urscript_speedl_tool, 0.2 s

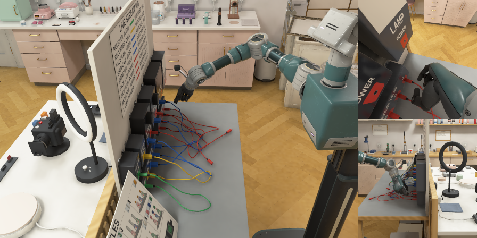R -52 879 1376, -57 77 -28, 6 38 92, 11, tips 16 30 106, 17 67 109, 7 45 65, -10 42 58, -22 41 53. Base. Camera 972, -2 58 81, 100 3 0

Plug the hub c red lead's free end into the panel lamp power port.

speedl(in_tool([-0.013, -0.171, -0.155, 0.18, -0.15, -0.43]), a=5)
rq_move(222)
set_thumb([0.008, 0.000, 0.004])
set_index([0.004, -0.009, -0.002])
set_middle([0.000, 0.000, 0.017])
set_ring([0.000, -0.003, 0.019])
set_little([0.004, -0.005, 0.011])
set_base([-0.001, 0.000, 0.00])
